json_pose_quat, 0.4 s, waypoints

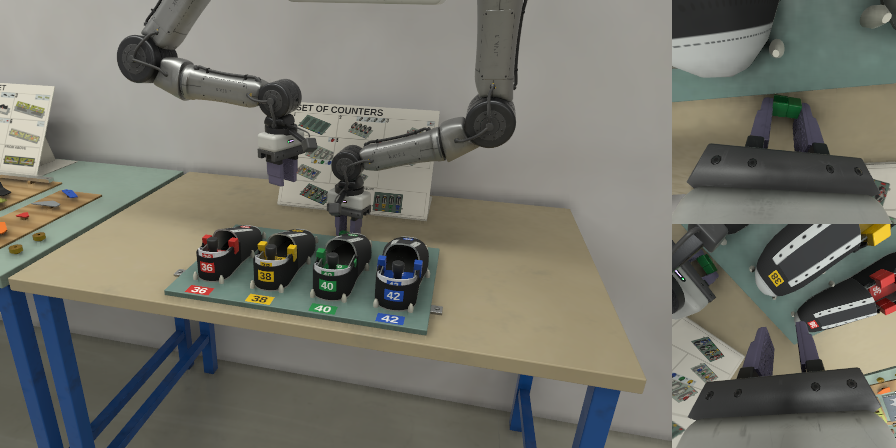R 89 -161 174, 0 1 -100, 91 -42 -1, 30. L -17 -32 15, 0 1 -100, -28 -96 0, 28. Base. Camera 1134 217 538, -89 -22 -39, -24 97 2
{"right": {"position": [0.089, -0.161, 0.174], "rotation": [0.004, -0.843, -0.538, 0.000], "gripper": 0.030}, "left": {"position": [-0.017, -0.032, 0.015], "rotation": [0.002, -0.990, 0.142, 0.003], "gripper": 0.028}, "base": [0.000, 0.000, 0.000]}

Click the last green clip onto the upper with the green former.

{"right": {"rotation": [0.005, -0.843, -0.537, 0.000]}, "left": {"position": [-0.017, -0.032, 0.042], "gripper": 0.001}}
